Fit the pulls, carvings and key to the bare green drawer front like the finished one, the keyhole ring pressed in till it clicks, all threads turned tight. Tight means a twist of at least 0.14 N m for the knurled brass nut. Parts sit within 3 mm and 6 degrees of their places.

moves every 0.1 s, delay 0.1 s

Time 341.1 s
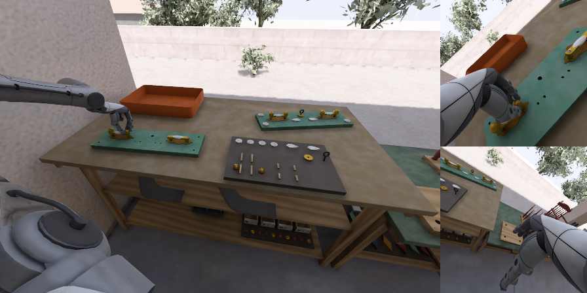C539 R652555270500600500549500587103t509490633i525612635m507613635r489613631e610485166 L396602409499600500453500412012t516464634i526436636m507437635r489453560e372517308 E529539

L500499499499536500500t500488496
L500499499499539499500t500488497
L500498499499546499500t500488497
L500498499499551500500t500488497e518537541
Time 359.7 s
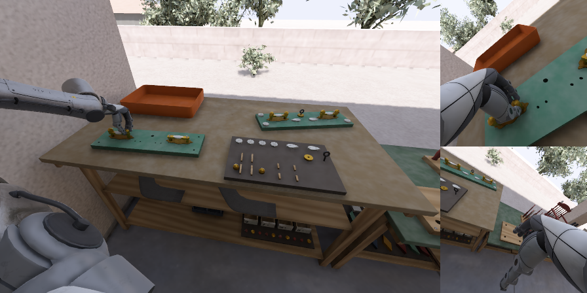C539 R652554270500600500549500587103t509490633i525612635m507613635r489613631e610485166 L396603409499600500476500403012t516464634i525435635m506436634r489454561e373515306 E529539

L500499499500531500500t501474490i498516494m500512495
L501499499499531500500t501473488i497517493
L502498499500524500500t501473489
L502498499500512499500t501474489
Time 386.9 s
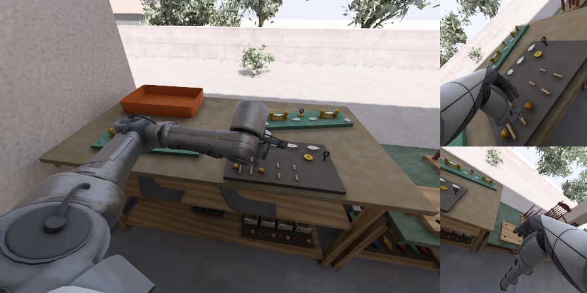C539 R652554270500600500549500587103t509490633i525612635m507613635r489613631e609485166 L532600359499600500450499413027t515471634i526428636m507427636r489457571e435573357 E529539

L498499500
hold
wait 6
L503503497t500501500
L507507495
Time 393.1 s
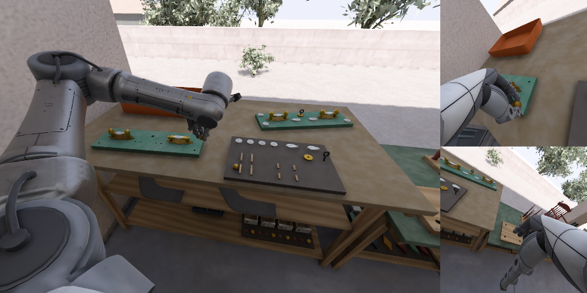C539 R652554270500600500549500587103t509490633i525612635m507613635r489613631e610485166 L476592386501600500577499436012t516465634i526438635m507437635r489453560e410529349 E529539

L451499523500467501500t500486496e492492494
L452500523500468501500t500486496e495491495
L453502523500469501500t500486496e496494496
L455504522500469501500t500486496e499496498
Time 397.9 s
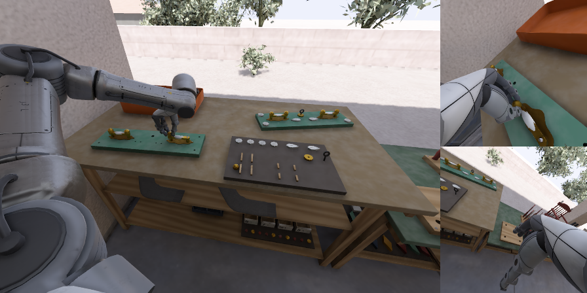C539 R652554270500600500549500587103t509490633i525612635m507613635r489613631e610485166 L445601402500600499586500449012t516465634i526437636m507437635r489453560e395526338 E529539

L500500499501556499500t498486496
L500500499501556499500t498486496
L500500499500556499500t498486496
L500500498500555499500t498486496
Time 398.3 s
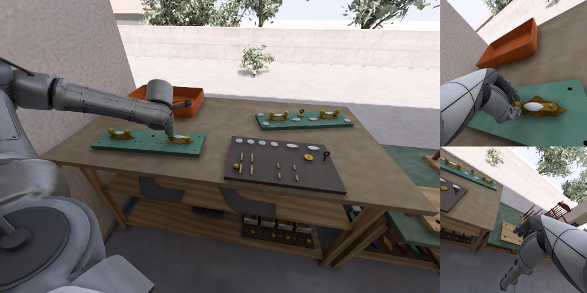C539 R652554270500600500549500587103t509490633i525612635m507613635r489613631e610485166 L445601403499600499522499402012t516465634i526437636m507436635r489453560e381524324 E529539

L499500498500554499500t498486496
L499500498500548499500t498487496
L499500499500541499500t498487496
L499500499500537499500t498487496
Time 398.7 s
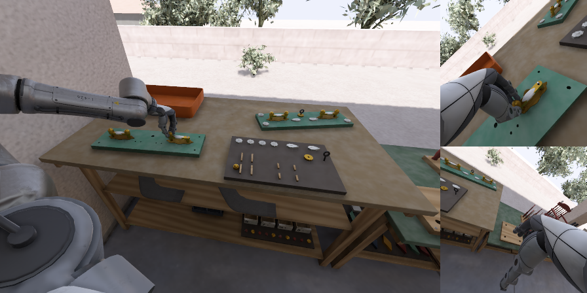C539 R652554270500600500549500587103t509490633i525612635m507613635r489613631e610485166 L445601402499600499450499413012t516465634i526437636m507436635r489453560e377523318 E529539

L499500499500536499500t498487496
L499500499500536499500t498487496e511497514
L499500499500536500500t498487496
L500500499499540500500t498487496
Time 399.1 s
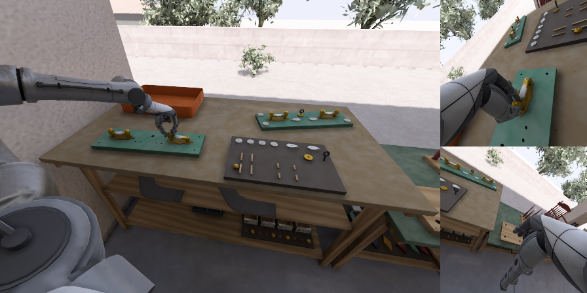C539 R652554270500600500549500587103t509490633i525612635m507613635r489613631e610485166 L445602402499600500413500451012t516464634i526437636m507436635r489453560e380522322 E529539

L500500499499549500500t498487496
L500500499499555500500t497487496
L500500499499556500500t497487496
L500499499499555500500t497487496
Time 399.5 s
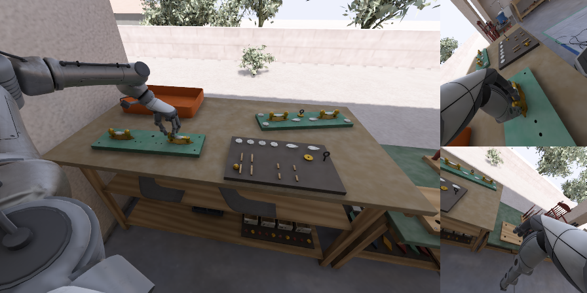C539 R652554270500600500549500587103t509490633i525612635m507613635r489613631e610485166 L445602402500600501402500521012t516465634i526437636m507436635r489453560e392527336 E529539

L500500498499556501500t497487496
L500500498499551501500t497487496
L500499499499543501500t497486496m500506498e536508523
L500499499500534502500t498486496m500505498
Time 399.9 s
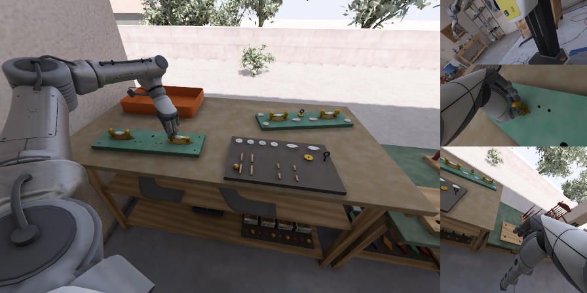C539 R652554270500600500549500587103t509490633i525612635m507613635r489613631e610485166 L445602402501600500445501583012t516466634i526438635m507437635r489453560e406533347 E529539

L500499499500524502500t497486496
L500499499500514501500t497486495e513501507
Lt497486496
Lt497486496
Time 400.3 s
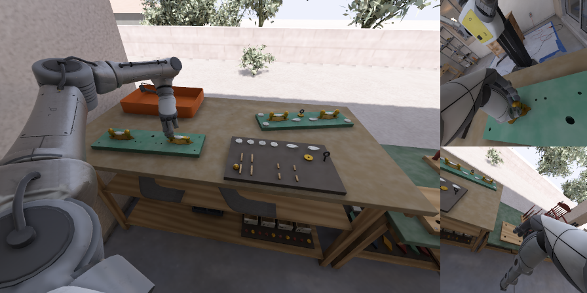C539 R652554270500600500549500587103t509490633i525612635m507613635r489613631e610485166 L445602402501600500473500596012t516465634i526438636m507437635r489453560e411533350 E529539

L500499499500500501500t497486496
Lt497486496
L500499499500496501500t499493498i499503499m500502499
L499498499500491500500t500501500i499500500m500500501
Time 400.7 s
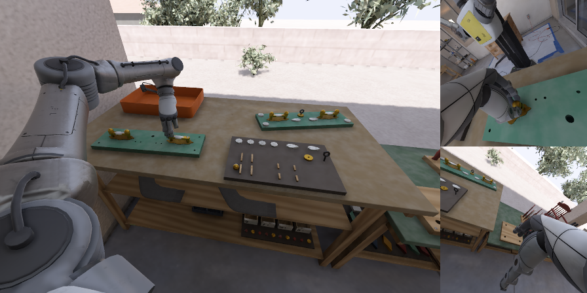C539 R652554270500600500549500587103t509490633i525612635m507613635r489613631e610485166 L445602402500600500472500596012t516465634i526438636m507437635r489453560e411533350 E529539

L499498499500483500500i500499500m500499500
L500499499501473500500t500501500
L500499499501462500500i500499500m500499499e476493485
L499499499500453500500t500501500i500499500m500498500
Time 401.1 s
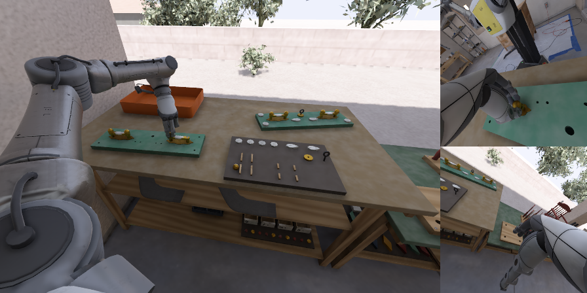C539 R652554270500600500549500587103t509490633i525612635m507613635r489613631e610485166 L445601402499600500444499583016t516467634i526435636m507435636r489453560e404531346 E529539

L499498499500448499500t499504500i500497500m500496500
L499499499501447499500e463485468
L499499498501447499500t500502500i500497500r500501501
L499498498501447499500t500499500i500497500m500498500r500502505
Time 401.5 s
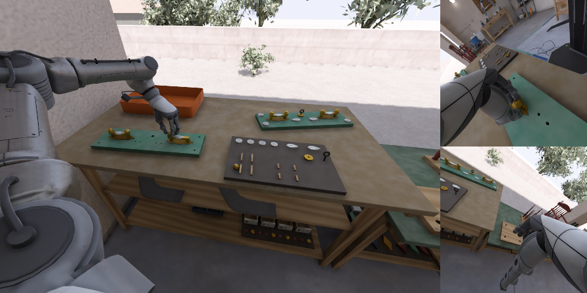C539 R652554270500600500549500587103t509490633i525612635m507613635r489613631e610485166 L445601402499600500402499521023t515471634i526432636m507432635r489453560e389525333 E529539

L499499498501451500500t500498500m500499500r500501506
L500499499501457500500r500501506
L500499499501461499500r500501505
L500499499502463499500t500499500r500501504
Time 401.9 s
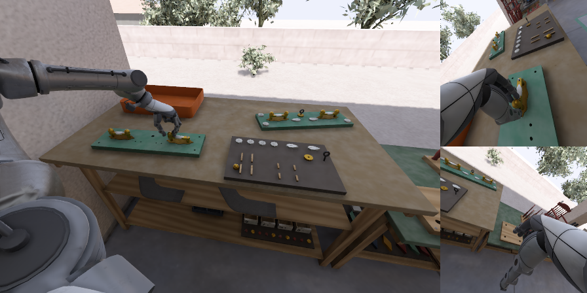C539 R652554270500600500549500587103t509490633i525612635m507613635r489613631e610485166 L445601403499600498411498454023t515469634i526430636m507430635r489455567e379523321 E529539

L501498498502465500500r500501503
L501499498501465500500
L501499498501462500500
L501499499502459500500
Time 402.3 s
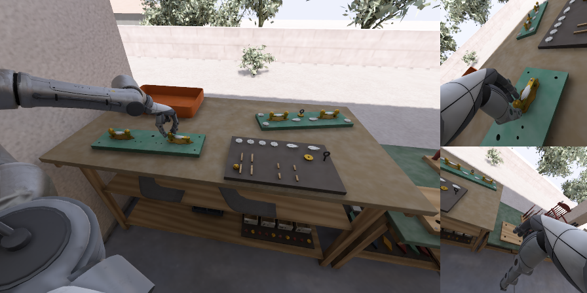C539 R652554270500600500549500587103t509490633i525612635m507613635r489613631e610485166 L445601402500600498447498415022t515469634i526430636m507430635r489457571e376523318 E529539

L501499499502455500500
L501500499501451500500e516502522
L500499500501448500500
L500498500500447501500
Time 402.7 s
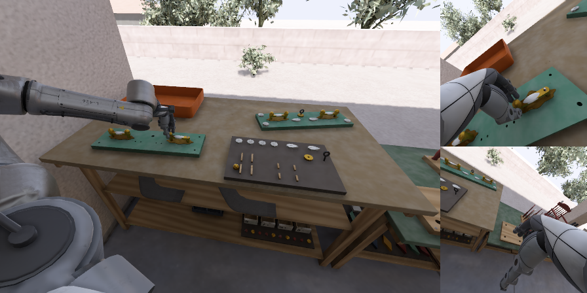C539 R652554270500600500549500587103t509490633i525612635m507613635r489613631e610485166 L445601402501600499513499401022t515469634i526430636m507430635r489457571e382524325 E529539

L500499499500450501500
L501499499500457502500
L500499499499466502500e527500524
L500499498499476501500
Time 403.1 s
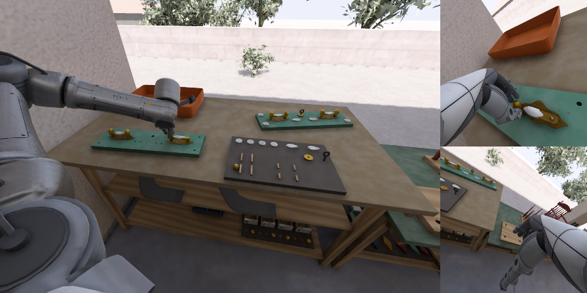C539 R652554270500600500549500587103t509490633i525612635m507613635r489613631e610485166 L445601402501600501573500431022t515469634i526430636m507430635r489457571e393526336 E529539

L500499498499484501500
L500499499499490501500
L500499499500494501500
L499500499500497500500
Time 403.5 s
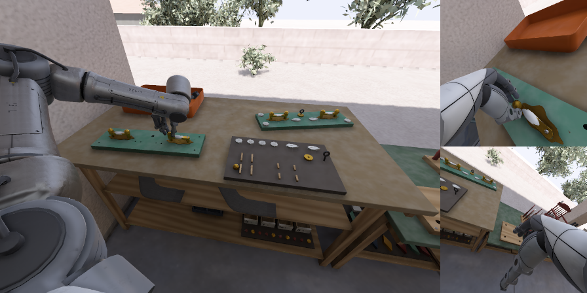C539 R652554270500600500549500587103t509490633i525612635m507613635r489613631e610485166 L445601402500600500586500449022t515469634i526430636m507430635r489457571e397525340 E529539

hold
L500499499
hold
L500499499t501496500i500505500m500504500
Lt501495500i500507500m500505500
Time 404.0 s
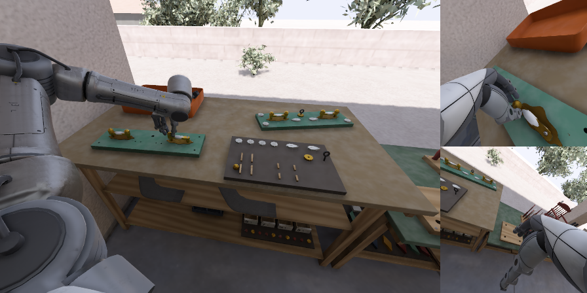C539 R652554270500600500549500587103t509490633i525612635m507613635r489613631e610485166 L445601402500600500587500450022t515468634i526430636m507431635r489457571e397525340 E529539

Lt501495500i500507500m500505500
Lt500500499i500507500m500506500
Lt500496499i499503499m500502499
Lt501490497i499505497m499504497r500500498
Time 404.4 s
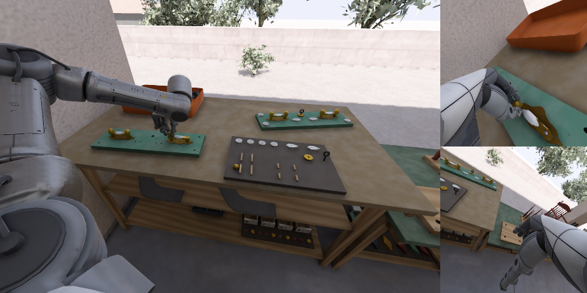C539 R652554270500600500549500587103t509490633i525612635m507613635r489613631e610485166 L445601402500600500587500450015t516467635i526437637m507436636r489457571e397525340 E529539

Lt502483496i498506497m499505497r500500497
Lt502483495i498507497m500506497r500500497
Lt501485496r500500497
Lt501485495r500500497
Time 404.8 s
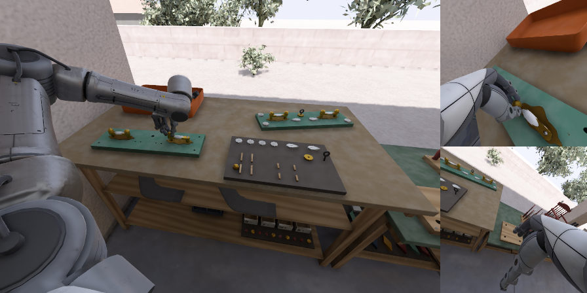C539 R652554270500600500549500587103t509490633i525612635m507613635r489613631e610485166 L445601402500600500587500450012t516464634i526436636m507436635r489457568e397526340 E529539

L499499499500503500500t501485495r500500497
L499499499500508500500t501485496r500499497
L499499499500516500500t501485496r500499497
L499499499500525500500t501486496r500499497
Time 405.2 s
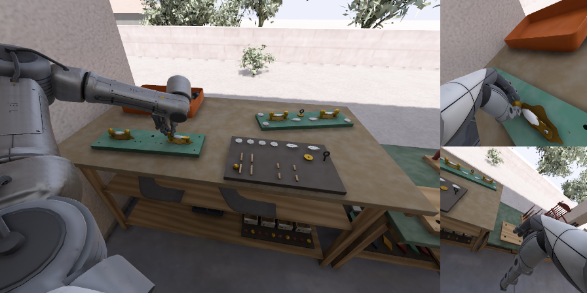C539 R652554270500600500549500587103t509490633i525612635m507613635r489613631e610485166 L445601402500600500582500443012t516464634i525436635m507436635r489456564e394526338 E529539

L499499499500536500500t501485495
L499499499500546499500t501485495r500499498
L499499499500551499500t501485496
L499499499501553499500t501486496r499498499
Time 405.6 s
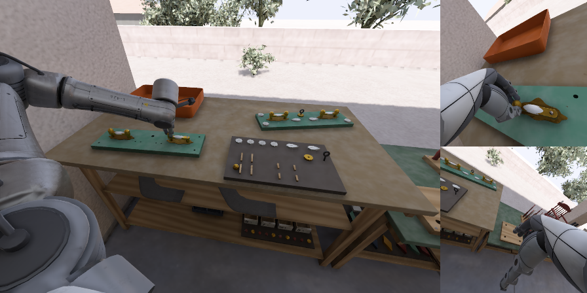C539 R652554270500600500549500587103t509490633i525612635m507613635r489613631e610485166 L445601402500600499538499408012t516464634i525436635m507435635r489455561e383525327 E529539

L499499499501553499500t501486496
L499499499500549499500t501486495r500499500
L499499499500545499500t500486495
L499499500500541499500t500486495
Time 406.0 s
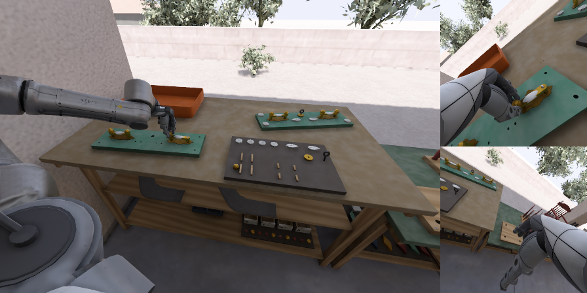C539 R652554270500600500549500587103t509490633i525612635m507613635r489613631e610485166 L445601402499600499466498406012t516464634i526436636m507435635r489453560e377523318 E529539

L499499500500538499500t500486496
L499499500500536499500t500486496
L500499499500536499500t500486496e511496513
L500499499500537499500t500487496
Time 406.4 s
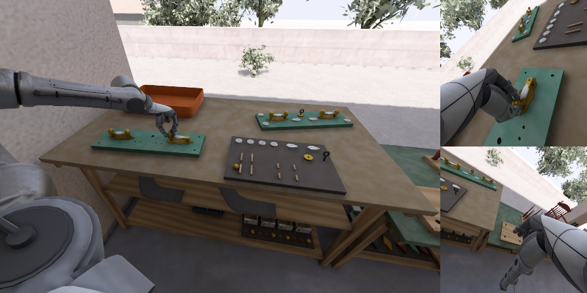C539 R652554270500600500549500587103t509490633i525612635m507613635r489613631e610485166 L445601402499600500421499438012t516464634i526436636m507435635r489453560e378522320 E529539

L500499499499539500500t500487496
L500499499499544500500t500487496
L501498499499551500500t500487496i499509497
L501498499499554499500t500487496
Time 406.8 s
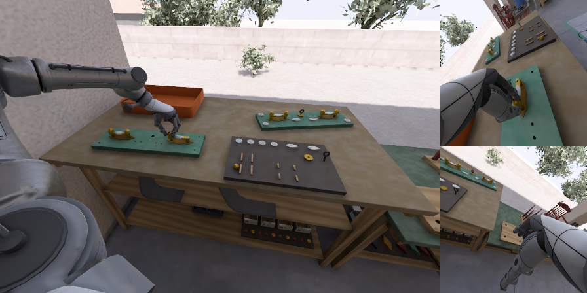C539 R652554270500600500549500587103t509490633i525612635m507613635r489613631e610485166 L445601402499600501400499495012t516463634i526436636m507435635r489453560e387525331 E529539

L501499499499554500500t500487496
L501499498499554500500t500487496
L501498498499552501500t500487496
L500498498499545501500t500486496i498508498
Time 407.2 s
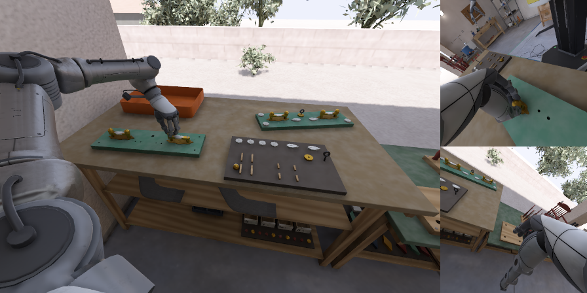C539 R652554270500600500549500587103t509490633i525612635m507613635r489613631e610485166 L445601402501600501427500568012t516464634i526437635m507435635r489453560e402532345 E529539

L500498498499538501500t500486496e531505518
L500498498500527501500t500486496
L500498498500518501500t500486496
Lt500485495m499506498
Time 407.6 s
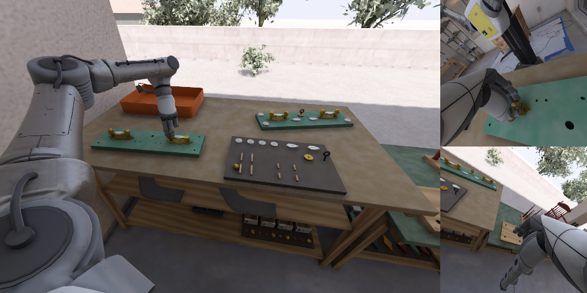C539 R652554270500600500549500587103t509490633i525612635m507613635r489613631e609485166 L445601402501600501468500595012t516465634i526437636m507436635r489453560e410533349 E529539

Lt500485495i498506498
L500499499500500500500t500485495
Lt500485495i499507497
L500498498t500485495
Lt500486495
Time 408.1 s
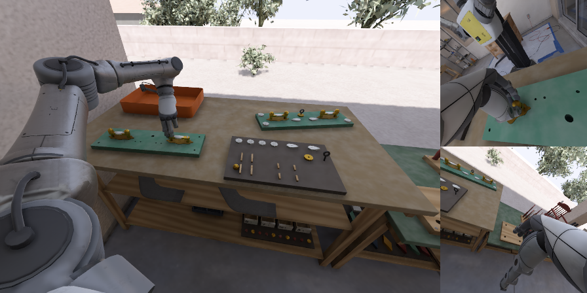C539 R652554270500600500549500587103t509490633i525612635m507613635r489613631e610485166 L445601402500600500472500596012t516465634i526437635m506436635r489453560e411533350 E529539

L500498498500499500500t500490497i499505499m500504499
L500498498500494500500t500497500i499501500m500501500
L500498499500487500500t500500501i500499500m500499500
L500498499500478500500t500500499e492496496
L500499499500468500500t500500499i500499499m500499499
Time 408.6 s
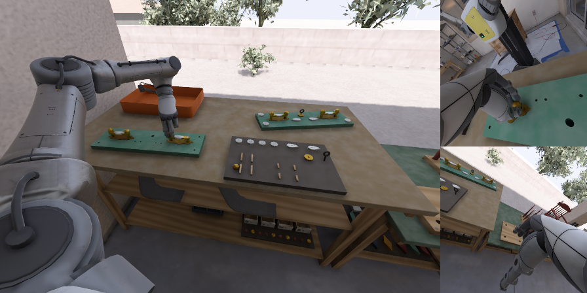C539 R652554270500600500549500587103t509490633i525612635m507613635r489613631e610485166 L445601402500600500460500592015t516466635i526436636m506435635r489453560e408532348 E529539

L500499499500458500500t500500499i500499500m500498500
L499499498501450500500t500503500i500496500m500496500
L499498498501447499500t499503500i499496500e462485470
L499498498501447499500i500497500
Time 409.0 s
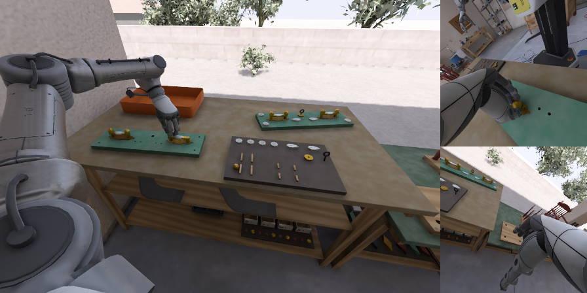C539 R652554270500600500549500587103t509490633i525612635m507613635r489613631e610485166 L445601402499600500413499549020t515468634i526433635m506432635r489453560e394528338 E529539

L500498499501447499500t500500499i500498500m500499500r500502504
L499500499501448499500t500499500i500499500r500501505
L499499499501453499500r500501506
L500498499501459499500r500501506
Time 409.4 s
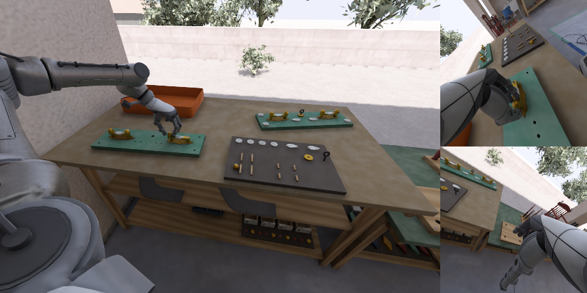C539 R652554270500600500549500587103t509490633i525612635m507613635r489613631e610485166 L445602402499600499403498475022t515469634i526430635m506431635r489454565e382523325 E529539

L500499499502462500500
L501499498502464500500r500501504
L502499498502465499500r500501502
L501499498501464499500
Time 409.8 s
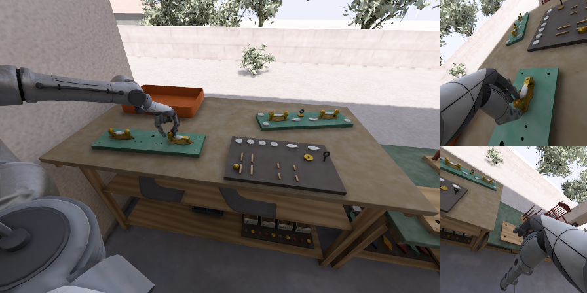C539 R652554270500600500549500587103t509490633i525612635m507613635r489613631e610485166 L445601402499600499431499427022t515469634i526430635m506431635r489456571e377523318 E529539

L501499499501461500500
L501499499501457500500
L501499499502453500500
L501498500501449500500e519502525
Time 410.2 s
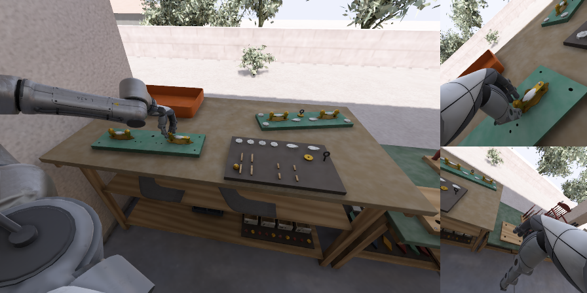C539 R652554270500600500549500587103t509490633i525612635m507613635r489613631e610485166 L445601402500600499484499401022t515469634i526430635m506431635r489456571e378524321 E529539

L500499500501448501500
L501498500500449501500
L500499498500454501500
L500499498500461502500
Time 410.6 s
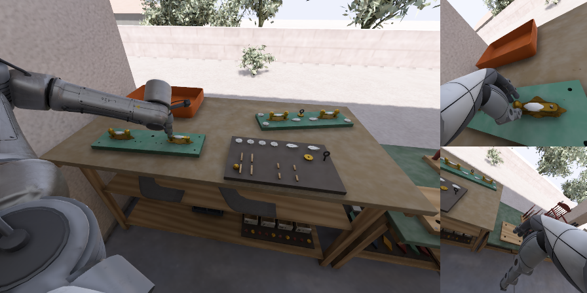C539 R652554270500600500549500587103t509490633i525612635m507613635r489613631e610485166 L445601402501600500556499417022t515469634i526430635m506431635r489456571e389525333 E529539

L500499498499471502500e524500521
L501499499499480501500
L500500499499487501500
L500500499499492500500
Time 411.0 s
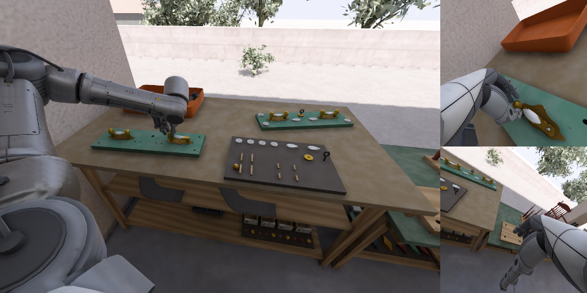C539 R652554270500600500549500587103t509490633i525612635m507613635r489613631e610485166 L445601402500600500584500445022t515469634i526430635m506431635r489456571e396526339 E529539

L500499499500496500500
L500499499
hold
hold
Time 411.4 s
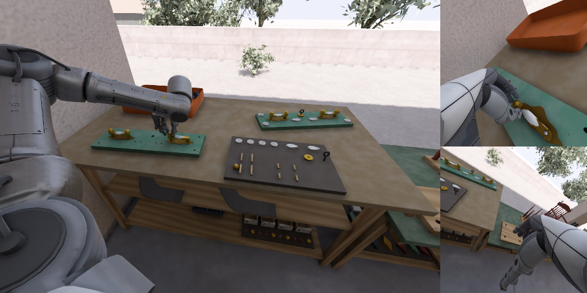C539 R652554270500600500549500587103t509490633i525612635m507613635r489613631e610485166 L445601402500600500586500450022t515469634i526430635m506431635r489456571e397526340 E529539

Lt500499500i500501500m500501500
Lt501495500i500505500m500504500
hold
Lt501495500i500505500m501504500
Lt500501500i500505500m501505500
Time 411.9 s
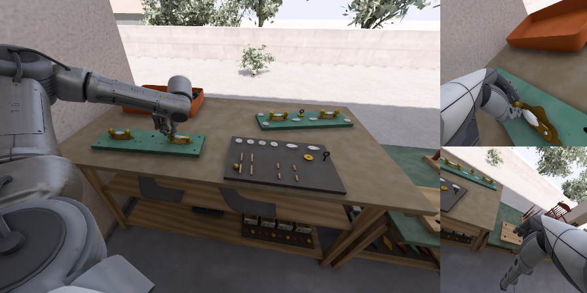C539 R652554270500600500549500587103t509490633i525612635m507613635r489613631e610485166 L445601402500600500586500450015t516466635i526435636m507434635r489456571e397526340 E529539

Li500503500m501500500
Lt501493498i499502499m499502499
Lt502486496i498503498m499504497r500500497
Lt502485496i499505498m499505498
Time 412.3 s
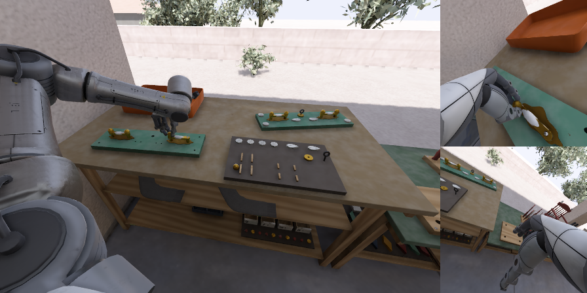C539 R652554270500600500549500587103t509490633i525612635m507613635r489613631e610485166 L445601402500600500586500450013t516465634i526436635m507435635r489456570e397526340 E529539

Lt501489497i499504498m500504498r500500497
Lt501490497r500500497
L499499499500505500500t501490497r500500497
L499499499500511500500t501490498i499505499r500500497
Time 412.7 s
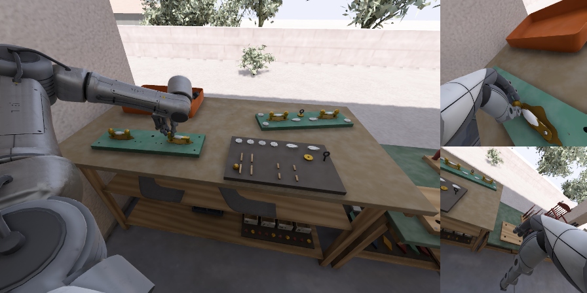C539 R652554270500600500549500587103t509490633i525612635m507613635r489613631e610485166 L445602402500600500585500447013t516465634i526436635m507435635r489456566e396526339 E529539

L499499499500521500500t501489497r500499497
L499499499500531500500t501489497r500499497
L499499499500541500500t501488496i499506498m500505498r500499497
L499499499500549499500t501486496m500506498r500499498
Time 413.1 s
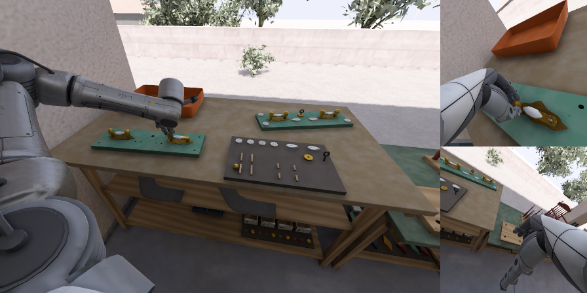C539 R652554270500600500549500587103t509490633i525612635m507613635r489613631e610485166 L445601402499600500555500416013t516465634i526436635m507435635r489455562e388526332 E529539

L499499499500553499500t501485496i499507498
L499499499500553499500t501486496r500498499
L499499499500550499500t501486496
L499499500500547499500t501486495
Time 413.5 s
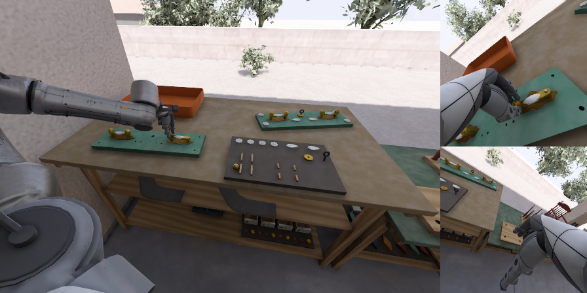C539 R652554270500600500549500587103t509490633i525612635m507613635r489613631e610485166 L445601402499600499482499402012t516464634i526436636m507435635r489453560e378524320 E529539

L500500499500544499500t501486495
L499499500500540499500t501486495
L499499500500536499500t501487496
L499500500500535499500t500487496
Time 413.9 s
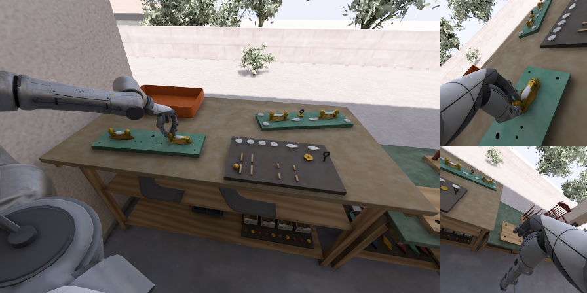C539 R652554270500600500549500587103t509490633i525612635m507613635r489613631e610485166 L445602402499600500430499429012t516464634i526436636m507436635r489453560e377523318 E529539

L500500499500536499500t500487496e513497516
L500499499500537500500t500487496
L500499499499542500500t500487496
L501499499499548500500t500487496
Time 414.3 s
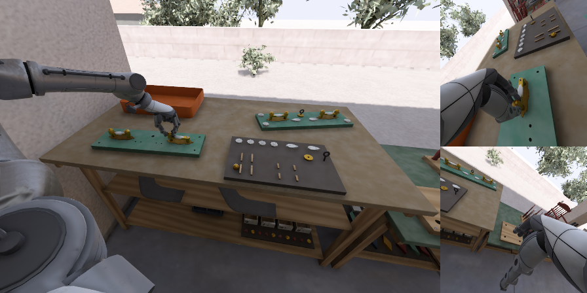C539 R652554270500600500549500587103t509490633i525612635m507613635r489613631e610485166 L445602402499600501403500477012t516464634i526436636m507435635r489453560e383523326 E529539

L501499499499553500500t500487496
L501499499499553500500t500487496
L501499499499554501500t500486496
L501499498499554501500t500486496
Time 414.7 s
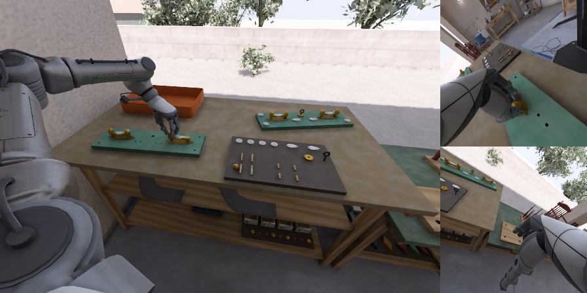C539 R652554270500600500549500587103t509490633i525612635m507613635r489613631e610485166 L445602402501600501415500553012t516464634i526436636m507436635r489453560e397529340 E529539

L500499498499549501500t500486496
L500499498499542501500t500486496e534508522
L500498498499532502500t500486496
L500498498500523502500t500486496
